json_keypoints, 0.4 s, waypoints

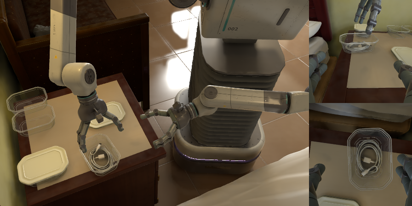R 467 -515 660, 25 19 -95, 60 -80 0, 125, tips 0 -72 146, 12 71 146, -12 71 146. L 401 -353 625, 40 -89 -22, -91 -41 0, 118, tips 0 68 146, 12 -67 146, -12 -67 146. Camera 1012 -318 1424, -68 -2 -73, -4 100 1
{"right": {"points": [437.6, -537.4, 773.6, 423.2, -456.9, 659.6, 511.1, -572.8, 659.4], "thumb": [0.0, -71.7, 145.6], "index": [11.5, 70.9, 146.3], "middle": [-11.5, 70.8, 146.3]}, "left": {"points": [353.6, -246.5, 651.4, 338.0, -381.5, 624.6, 464.3, -325.4, 625.2], "thumb": [0.0, 67.9, 145.5], "index": [11.5, -67.3, 146.3], "middle": [-11.5, -67.3, 146.3]}}

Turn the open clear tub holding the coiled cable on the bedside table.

{"right": {"points": [456.7, -553.4, 719.6, 442.0, -472.6, 605.6, 530.3, -589.0, 605.4], "thumb": [0.0, -72.6, 145.6], "index": [11.5, 71.8, 146.3], "middle": [-11.5, 71.7, 146.3]}, "left": {"points": [353.1, -246.6, 650.6, 337.5, -381.6, 623.8, 463.8, -325.6, 624.3], "thumb": [0.0, 68.0, 145.5], "index": [11.5, -67.4, 146.3], "middle": [-11.5, -67.4, 146.3]}}
